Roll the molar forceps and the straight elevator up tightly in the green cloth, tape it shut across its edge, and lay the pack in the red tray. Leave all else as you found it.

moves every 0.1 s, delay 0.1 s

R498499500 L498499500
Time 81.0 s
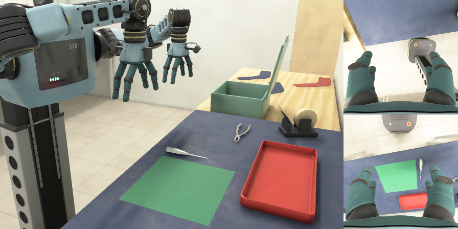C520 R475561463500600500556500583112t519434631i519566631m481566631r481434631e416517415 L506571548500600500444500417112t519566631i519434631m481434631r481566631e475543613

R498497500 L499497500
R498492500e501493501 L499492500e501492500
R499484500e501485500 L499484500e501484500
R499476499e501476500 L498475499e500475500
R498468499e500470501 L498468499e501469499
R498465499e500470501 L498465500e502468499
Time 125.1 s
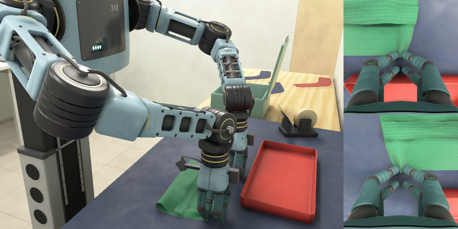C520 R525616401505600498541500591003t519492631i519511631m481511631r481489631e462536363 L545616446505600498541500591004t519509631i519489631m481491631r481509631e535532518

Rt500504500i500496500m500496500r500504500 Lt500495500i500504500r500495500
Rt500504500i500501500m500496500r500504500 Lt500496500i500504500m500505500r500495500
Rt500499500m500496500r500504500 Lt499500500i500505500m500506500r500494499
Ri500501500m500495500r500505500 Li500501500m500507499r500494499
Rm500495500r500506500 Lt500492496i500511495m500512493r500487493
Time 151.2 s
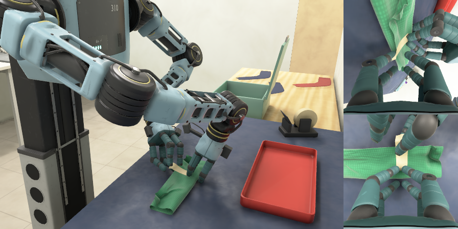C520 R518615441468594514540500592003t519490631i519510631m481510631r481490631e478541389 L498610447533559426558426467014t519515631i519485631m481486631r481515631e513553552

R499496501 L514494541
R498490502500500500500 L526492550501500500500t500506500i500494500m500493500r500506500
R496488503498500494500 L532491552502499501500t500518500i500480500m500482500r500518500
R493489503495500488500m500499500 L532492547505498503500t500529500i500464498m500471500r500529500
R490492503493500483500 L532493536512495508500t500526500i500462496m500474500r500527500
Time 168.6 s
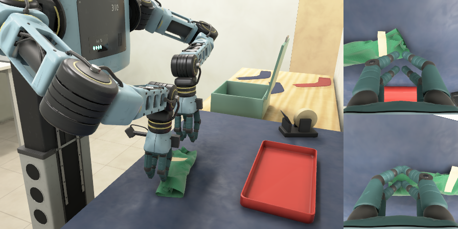C520 R491610433495600502524499597000t519498631i519507633m481508631r481494631e464535364 L513601474507600497540500592004t519510631i519490631m481490631r481510631e527534549

L468516502502484506500t500495500m500505500
L464519502503481507500t500496498i500507497m500507497r500492497e498516490
L463521503503481507500t500492496i500513494m500513494r500487494
L466522502503482506500t500496498i500507497m500507497r500493497
L475522502502487505500
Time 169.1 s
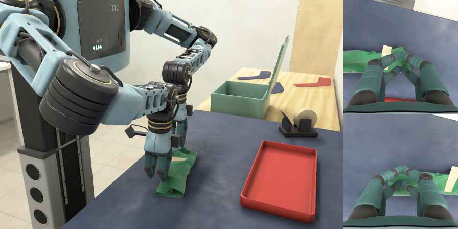C520 R491610433495600502524499597000t519498631i519507633m481508631r481494631e464535364 L501608475499600501519499598000t519506631i519494631m481494631r481506632e526540545

L484522501t500496499
L493520501i500506497m500506497r500494497
L496516500t500491496i500514493m500514493r500485493
L498510500t500479488i500531480m500531480r500469479
L499505500t500470478i500542462m500542463r500458461
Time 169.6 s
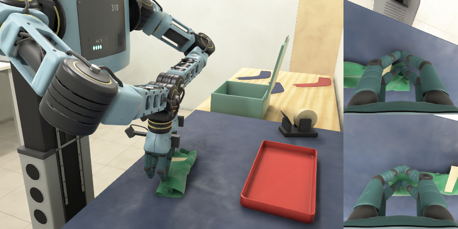C520 R491610433495600502524499597000t519498631i519507633m481508631r481494631e464535364 L496616475495600502510498599000t519505631i519494631m481494631r481505632e524544544

R500500502 L501502503500502500500t500470477i500543460m500543460r500457459
R501500504500501500500 L503502506500504500500m500542461r500458460
R501500506 L504501508499506500500
R501500507500502500500 L505501510499506500500t500471479
R501499508 L506501510500506500500
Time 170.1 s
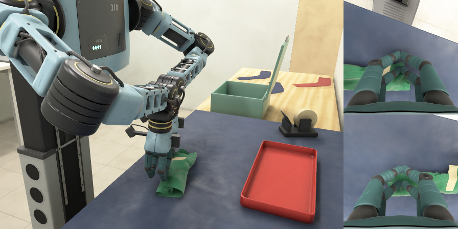C520 R491611434495600502524499597000t519498631i519507633m481508631r481494631e465535365 L496616477496600502514499599000t519503630i519495631m481495631r481504631e524543546

R501499508500502500500 L506501511500506500500
R501499508 L506501511500506500500
R501500507500502500500 L505500510500506501500
L504493508
R500500503 L503486504500503500500
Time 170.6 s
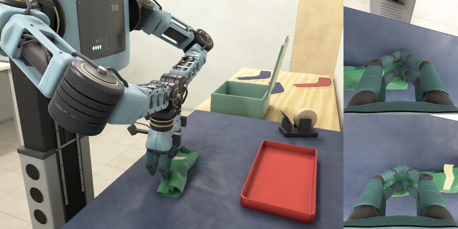C520 R492611437495600502527499596000t519498631i519507633m481508631r481494631e467536368 L499616480496600502523499597000t519503630i519495631m481495631r481504631e523540550

L504481498500506498500
L505480492499511496500
L507482487499516495500
L509484485498519494500
L511486484498520493500
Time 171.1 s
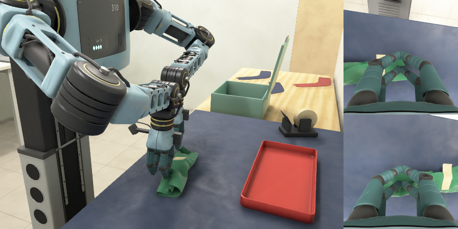C520 R492611437495600502527499596000t519498631i519507633m481508631r481494631e467536368 L501609479499600501535499594000t519503630i519495631m481495631r481504631e526538548

L512487484497521493500
L511487484497521493500t500474481i500540464m500540465r500461464
L510488485498519493500t500479486i500534473m500533474r500467473
L507491489499513495500t500485490i500527481m500526481r500474481
L503495494499507497500t500491495i500518489m500517489r500483489
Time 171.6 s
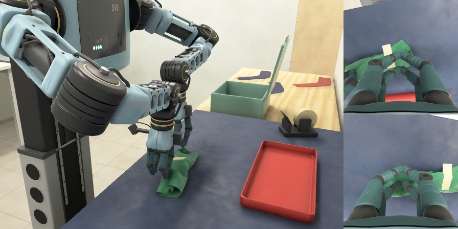C520 R492611437495600502527499596000t519498631i519507633m481508631r481494631e467536368 L506604472508600496559498580000t519504630i519495631m481495631r481504631e528536544

Lt500497498i500508495m500507495r500492495
Lt500501499i500501498m500501498r500498498
Lt500501500m500501499r500499499
hold
Li500502499
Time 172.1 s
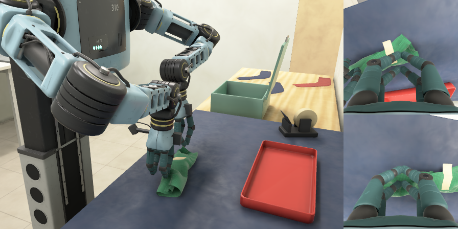C520 R492611437495600502527499596000t519498631i519507633m481508631r481494631e467536368 L507604471510599495562498578000t519509631i519492631m481492631r481507631e529536544

Lr500497498
Lt500502501i500498502m500498501r500502501
Li500498501
Lt500501501i500499501
Lt500499500i500501500m500500501r500500501
Lt500498500m500501500r500499500
Lt500499500i500502500m500500501r500498500
Lt500490495i500517491m500516491r500483490
Lt500478486i500533476m500532476r500467475
Lt500476483i500536470m500536471r500464470
Lt500483489i500527480m500527481r500473480
Lt500489493i500519487m500519488r500481487
Lt500496497i500509494m500509494r500491494
Lt500502500i500499499m500499499r500501499
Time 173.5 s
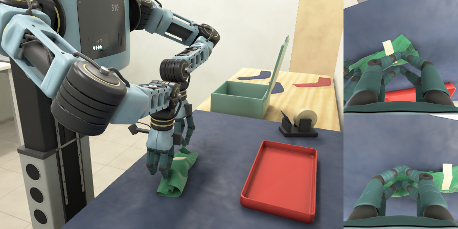C520 R492611437495600502527499596000t519498631i519507633m481508631r481494631e467536368 L507604471510599495562498578000t519507629i519495629m481493629r481505629e529536544

Lt500503501i500499500m500499500r500501500
Li500499500m500499500
Lt500498499i500504498m500504498r500496498
Lt500485492i500521486m500522486r500478486
Lt500475482i500534470m500535470r500465469
Lt500478485i500531473m500532473r500468472
Lt500485490i500523482m500524482r500476481
Lt500491495i500515490m500516490r500484489
Lt500497498i500506496m500507495r500493495
Lt500504502i500497502m500498501r500502501
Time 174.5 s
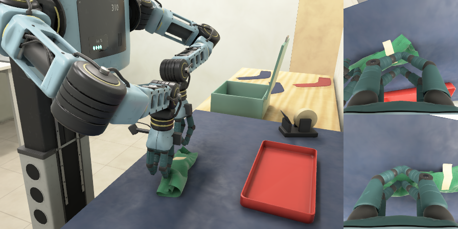C520 R492611437495600502527499596000t519498631i519507633m481508631r481494631e467536368 L507604471510599495562498578000t519507627i519496627m481494628r481505627e529536544

Lt500505502i500495502m500495502r500504502
hold
Lt500492496i500511493m500511493r500490493
Lt499479488i500529479m500529479r500472479
Lt499472481i500537467m500537467r500464466
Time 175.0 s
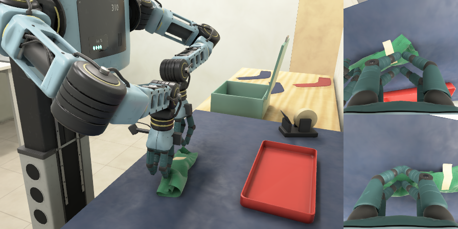C520 R492611437495600502527499596000t519498631i519507633m481508631r481494631e467536368 L507604471510599495562498578000t519507627i519497626m481494627r481504626e529536544

Lt500478486i500530475m500530475r500471475
Lt500484491i500523484m500522484r500478483
Lt500490495i500515491m500515491r500486491
Lt500496499i500506497m500506497r500494497
Lt500503502i500497502m500498502r500502502
Lt500505502i500494503m500495503r500505503
Li500495502
Lt500498499i500502499m500503499r500497499
Lt500484492i500522487m500523487r500477487
